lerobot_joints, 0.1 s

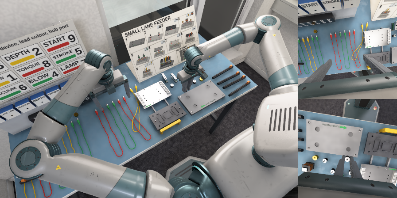R joints 100 35 -103 119 -86 80 -97, 515 -134 928, 0 0 -100, 0 100 0, 19. L joints 110 49 -92 109 106 -98 61, 552 270 1085, 0 0 -100, 0 -100 0, 128. Torso joints 673. Base. Camera 96 315 1775, 47 -23 -85, -50 -87 -4
{"right_j1.pos": 100.1, "right_j2.pos": 34.9, "right_j3.pos": -102.9, "right_j4.pos": 118.7, "right_j5.pos": -86.3, "right_j6.pos": 79.9, "right_j7.pos": -97.4, "right_grip.pos": 15, "left_j1.pos": 109.6, "left_j2.pos": 49.4, "left_j3.pos": -91.8, "left_j4.pos": 109.0, "left_j5.pos": 106.3, "left_j6.pos": -98.1, "left_j7.pos": 60.6, "left_grip.pos": 100, "t1.pos": 673.2, "forward.pos": 0.0, "left.pos": 0.0, "turn_left.pos": 0.0}

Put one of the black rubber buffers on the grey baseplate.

{"right_j1.pos": 99.9, "right_j2.pos": 35.4, "right_j3.pos": -103.7, "right_j4.pos": 123.9, "right_j5.pos": -87.4, "right_j6.pos": 79.1, "right_j7.pos": -92.7, "right_grip.pos": 0, "left_j1.pos": 109.6, "left_j2.pos": 49.3, "left_j3.pos": -91.8, "left_j4.pos": 108.9, "left_j5.pos": 106.3, "left_j6.pos": -98.1, "left_j7.pos": 60.6, "left_grip.pos": 100, "t1.pos": 673.2, "forward.pos": 0.0, "left.pos": 0.2, "turn_left.pos": 0.0}
